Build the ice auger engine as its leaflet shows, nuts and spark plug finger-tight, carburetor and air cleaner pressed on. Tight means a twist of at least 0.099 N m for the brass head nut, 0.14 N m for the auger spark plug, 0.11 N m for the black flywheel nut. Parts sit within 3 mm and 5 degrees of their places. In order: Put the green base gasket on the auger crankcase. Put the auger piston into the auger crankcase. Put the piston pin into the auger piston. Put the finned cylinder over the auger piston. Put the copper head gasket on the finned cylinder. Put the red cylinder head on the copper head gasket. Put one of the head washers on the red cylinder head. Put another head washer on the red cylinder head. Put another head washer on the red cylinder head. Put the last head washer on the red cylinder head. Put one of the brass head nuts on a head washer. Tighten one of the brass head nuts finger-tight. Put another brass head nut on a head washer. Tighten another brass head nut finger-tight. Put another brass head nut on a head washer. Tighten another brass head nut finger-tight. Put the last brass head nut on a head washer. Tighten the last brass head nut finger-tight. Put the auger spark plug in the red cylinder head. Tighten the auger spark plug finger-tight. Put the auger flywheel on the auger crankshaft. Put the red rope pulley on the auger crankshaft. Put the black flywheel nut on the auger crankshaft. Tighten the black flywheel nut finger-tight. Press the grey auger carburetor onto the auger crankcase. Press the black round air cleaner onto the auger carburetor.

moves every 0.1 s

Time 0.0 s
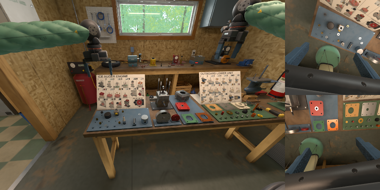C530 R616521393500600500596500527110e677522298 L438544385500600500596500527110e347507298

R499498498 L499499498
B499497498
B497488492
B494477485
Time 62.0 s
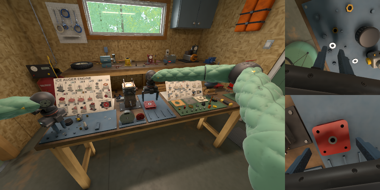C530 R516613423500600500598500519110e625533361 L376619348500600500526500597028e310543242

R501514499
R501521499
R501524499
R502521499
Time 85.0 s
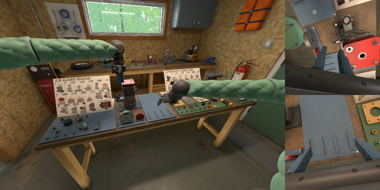C530 R541598392485582555597500526106e668541322 L460566402500600501526499597028e366510316

L469529471
L470532473
L472536475e474520486
L475539477e478520488
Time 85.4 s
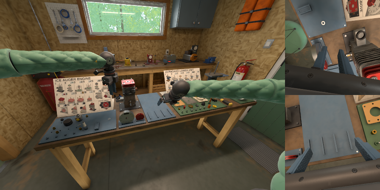C530 R541598392485582555597500526106e668541321 L449578392500600500526500597028e352517307

L478542480e481521490
L480544482
L484545485
L487547488
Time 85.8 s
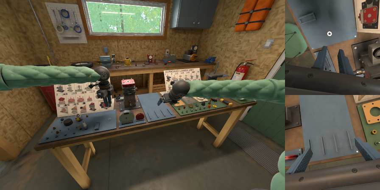C530 R541598392485582555597500526106e668541322 L440599384500600500526500597028e344525303

L491543491e495523502
L494537494e499518504
L497528496
L499520498
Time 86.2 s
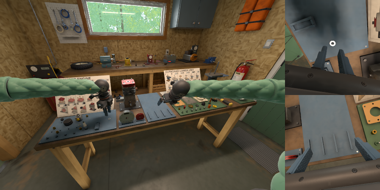C530 R541598392485582555597500526106e668541321 L437616381500600500526500597028e342533302

L499511498
hold
L499499499
hold
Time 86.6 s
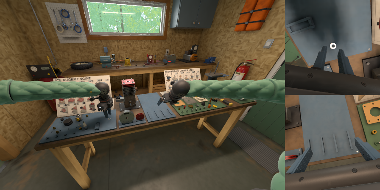C530 R541598392485582555597500526106e668541321 L437619381500600500526500597028e342534303

hold
hold
L499507499
L499515500
L499518500
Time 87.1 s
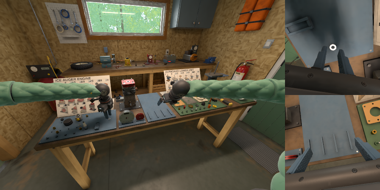C530 R541598392485582555597500526106e668541322 L437622381500600500526500597028e342536303

L500515499
L500511498
L500505499
hold
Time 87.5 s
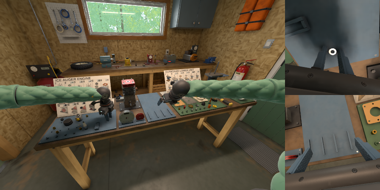C530 R541598392485582555597500526106e668541321 L437627381500600500526500597027e342539304

hold
L499500499500500500484
hold
hold
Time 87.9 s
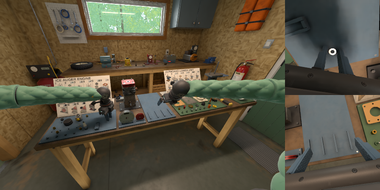C530 R541598392485582555597500526106e668541322 L437627382500600500526500597017e342539304

hold
hold
hold
L500500499500500500493
L500500499500500500504
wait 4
L499490499
L500478499e501491500
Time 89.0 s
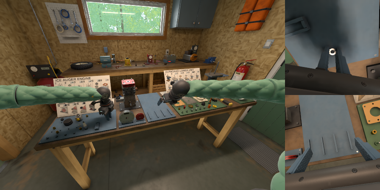C530 R541598392485582555597500526106e668541322 L437626382500600500526500597017e342539304

L501462500e502483499
L501450501e504478499
L503444503e506477500
L505443506e508478502
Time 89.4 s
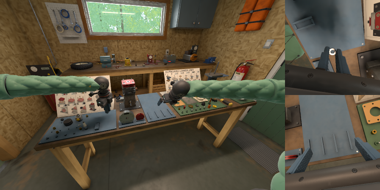C530 R541598392485582555597500526106e668541321 L438607383500600500526500597017e342529302

L507446510500500500500e512479506
L509446514e516479509
L513448517e520481513
L516450521e525482517
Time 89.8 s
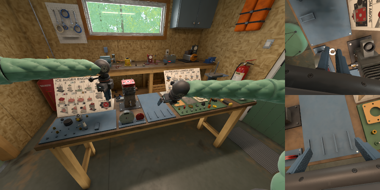C530 R541598392485582555597500526106e668541322 L442584389500600500526500597017e348519304

L519455526e530483521
L522460531e535487525
L526466535e540490529
L528473538e544494531
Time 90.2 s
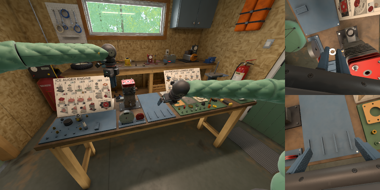C530 R541598392485582555597500526106e668541322 L452567402500600500526500597017e361511313

L529480540e547498532
L531486542e550504533
L531493543e553507533
L531499543e555510532
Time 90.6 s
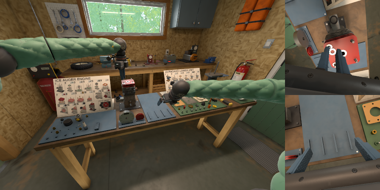C530 R541598392485582555597500526106e668541321 L465561420500600499526501597017e380510325

L527503537
L523505531
L515505521
L509504513
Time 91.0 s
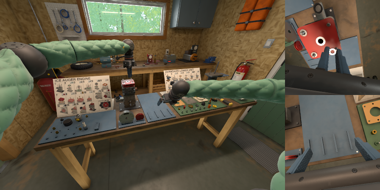C530 R541599392485582555597500526106e667541321 L474563433500600499526501597017e396513333

L503501506
hold
hold
hold
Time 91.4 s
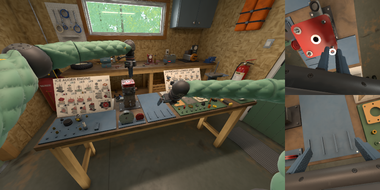C530 R541598392485582555597500526106e668541321 L476564436500600500526500597017e398514334

L500504498
L500508498
L499509498
L499508499
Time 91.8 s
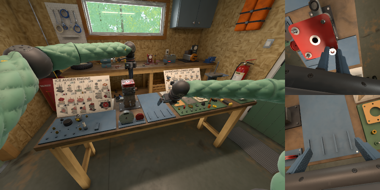C530 R541599392485582555597500526106e668541321 L476567436500600500526500597017e398515335

L499508499
L499507498
L499503498
hold
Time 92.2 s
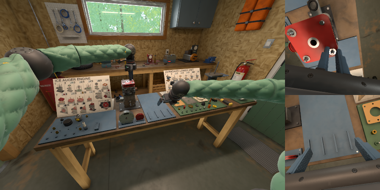C530 R541599392485582555597500526106e668541321 L476570436500600500526500597016e397517335

hold
L500500498500500500510
L500500498500500500509
hold
hold
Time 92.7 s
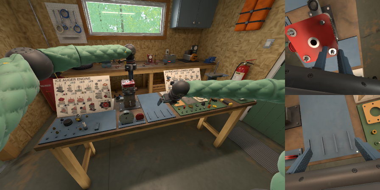C530 R541599392485582555597500526106e668541322 L476570436500600500526500597025e398517335

L499495499
L498487498
L494479494500502500500
L487476488501504500500
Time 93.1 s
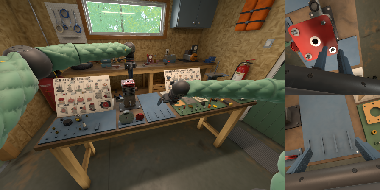C530 R541599392485582555597500526106e667541321 L475566435500600500527500596025e397515334

L476481480501508500500
L465490473500511500500e467498485
L460499468499513499503e461502483
L458506466499514499500
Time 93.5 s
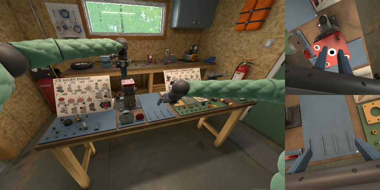C530 R541598392485582555597500526106e668541322 L462562425500600501541499591025e381512326

L460511467500514500500
L460515468500514500500
L461517468499513500500
L461519468499513500500e464515478
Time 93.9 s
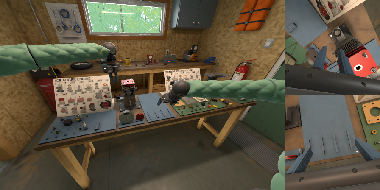C530 R541598392485582555597500526106e668541321 L445568412500600501559499581028e361516315

L462520468500513500500e465515477
L462521469500513500500e467517477
L462523469499513500500e468518476
L463525470499512500500
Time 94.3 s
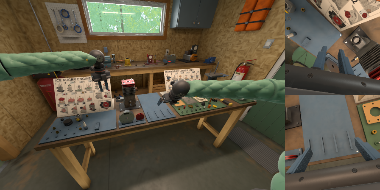C530 R541598392485582555597500526106e668541321 L430578399500600501573499568028e346522303

L464527470499512500500
L465527471500512500500
L465528471500512500500
L465529472500511500500e476518473
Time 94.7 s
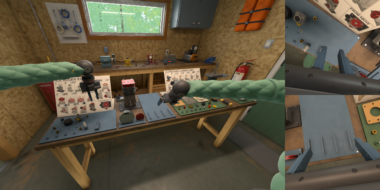C530 R541598392485582555597500526106e669541321 L415590387500600501584499554028e332530290

L466531472500511500500
L467532473500511500500
L468534474499511500500
L469533475499510500500
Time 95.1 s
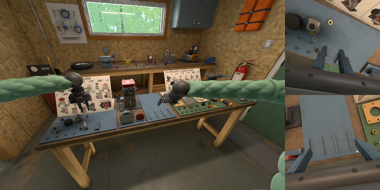C530 R542599392485582555597500526106e669541322 L401605375500600500592499539028e322538276

L473531478500509500500e487515478
L478527481500508500500
L483521485500506500500
L489515489500504500500
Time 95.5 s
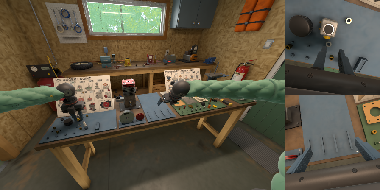C530 R542598392485582555597500526106e669541322 L391616368501600500596499528028e317543266

L493509494
hold
hold
hold
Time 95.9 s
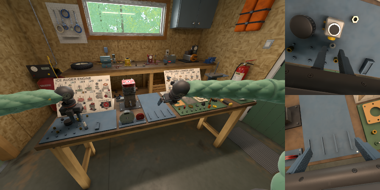C530 R542598392485582555597500526106e669541322 L389619366500600500597500526028e316545264

hold
hold
hold
L501499500
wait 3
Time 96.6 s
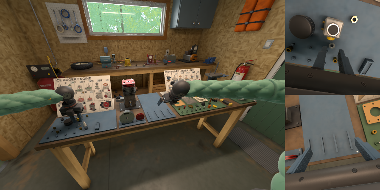C530 R542598392485582555597500526106e669541322 L390619367500600500597500526028e316545265

L499507498
L499515498
L499518499
L499515500
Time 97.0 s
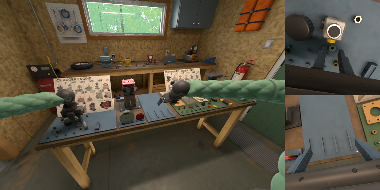C530 R542598392485582555597500526106e669541322 L390623366500600500597500526028e316547265

L500509499
L500505498
hold
hold
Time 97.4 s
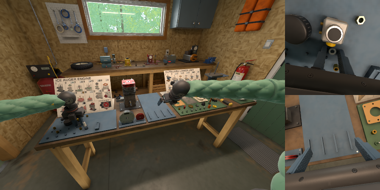C530 R542598392485582555597500526106e669541322 L390627366500600500597500526028e316548266

L500500499500500500484
hold
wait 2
L500500499500500500493
L500500499500500500493
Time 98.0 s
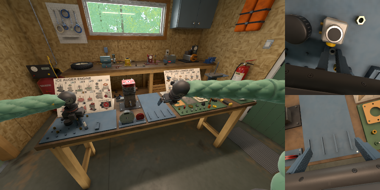C530 R542598393485582555597500526106e669541322 L390627367500600500597500526017e316548266

hold
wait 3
L500490499
L501480500e503492505
L506470505e505486509
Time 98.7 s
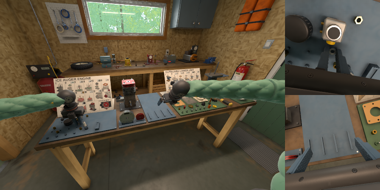C530 R542598392485582555597500526106e669541322 L390624367500600500597500526017e316547265

L512464510
L519459516
L525456522
L529457526
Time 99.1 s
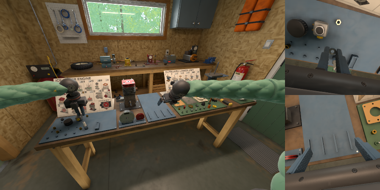C530 R542598392485582555597500526106e669541322 L397607374500600500597500526017e321540274

L530460527e524481537
L531461528e526479537
L532462529
L533464530
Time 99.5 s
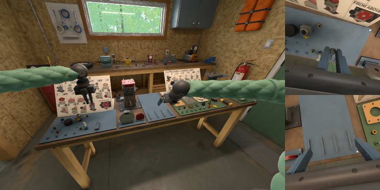C530 R542598392485582555597500526106e669541322 L411591386500600500597500526017e331531288

L533467530
L535466531
L535468531e537486537
L535471531e539486536
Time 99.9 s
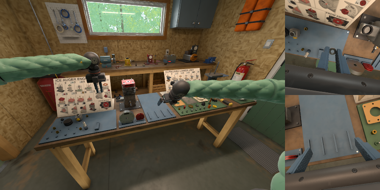C530 R541599392485582555597500526106e669541321 L425577400500600499597500526017e344524302

L535473532e542488536
L537476533
L538478534
L538482535
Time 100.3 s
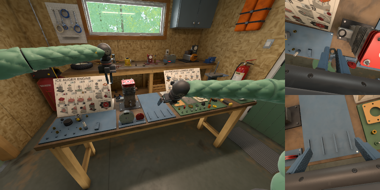C530 R541598392485582555597500526106e668541321 L441567414500600499597500526017e361519316

L538485535
L535491531
L528496525e542502524
L520499518
